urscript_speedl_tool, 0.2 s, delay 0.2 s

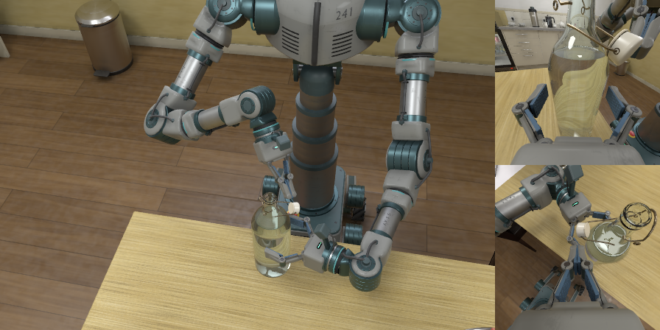R 39 931 729, 30 71 -63, -90 0 -43, 0. L 7 1004 663, -86 6 51, 51 0 86, 96. Camera 1896, -5 75 66, 100 6 0

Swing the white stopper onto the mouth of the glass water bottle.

speedl(in_tool([0.067, 0.005, -0.004, 0.00, 0.00, 0.00]), a=5) # right
rq_move(255) # right
speedl(in_tool([-0.001, 0.002, 0.038, -0.01, -0.01, -0.01]), a=5) # left
rq_move(106) # left
